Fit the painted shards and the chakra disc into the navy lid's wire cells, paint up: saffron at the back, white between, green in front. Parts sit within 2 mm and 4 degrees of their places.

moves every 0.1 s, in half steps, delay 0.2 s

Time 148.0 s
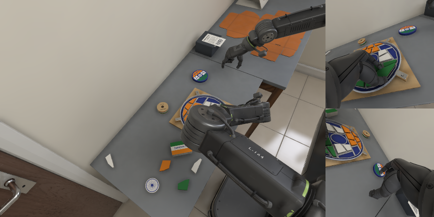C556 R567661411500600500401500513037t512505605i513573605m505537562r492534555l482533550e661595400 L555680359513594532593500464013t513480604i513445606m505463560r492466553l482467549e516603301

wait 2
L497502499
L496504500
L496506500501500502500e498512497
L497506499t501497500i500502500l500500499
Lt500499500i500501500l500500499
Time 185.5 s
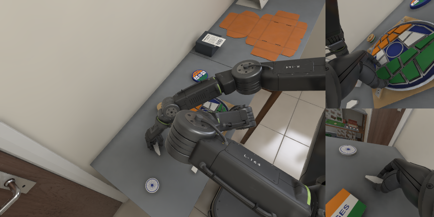C556 R477686323509594467404500472009t513524605i513555605m505537562r492534555l482533550e564623359 L536681341500600500587500451027t512488604i512433605m505464562r492466555l482467549e508594293

R519452509500494500500 L493464483t500495500i500505500e498450492
R542434520500488500500r500501499l500500499 L485458463500502500500i500505500e493436481
R574430535500480500500 L469460432t500499500i500502500e474432452
R605438547500472500500i500497500 L457464407500504500500t501498500i501503500m500500499r500500499e460446424
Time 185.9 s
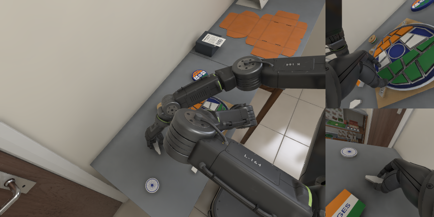C556 R478682324510594467404500470008t513526604i513556605m505537560r492534554l482533549e564621362 L535678340500600500587500451022t512485604i512436605m505464563r492466555l482467550e507591292

R629462561500464500500 L443480383500504500500t500499500i500502500m500499500r499500500e447462399
R642486567499458498500 L436494368500504500500t500498500i500503500e448474384
R642508567499458498500 L438508367500504500500t500498500i500503500m500500499r500500499l500500499e447496371
R633520563498460497500 L445518379498504501500i500501500m499500500r500500501l500500501e453510372
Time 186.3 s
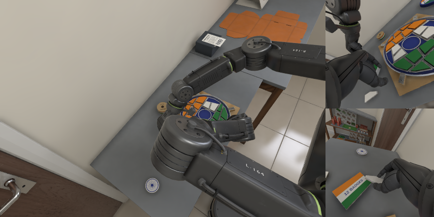C556 R497673334515594470412499453008t513526604i513556605m505537560r492534553l482533548e579616384 L526672322500600501586500449019t512483604i513439605m505463562r491466555l482467550e500580277

R608530550499468498500 L456524403498504501500i500499500r500500501l500500501e466518395
R580534537498476497500 L469530428m500500501r500500501e478524423
R547530521 L482526457e488522456
R524522509 L492520479e494522478
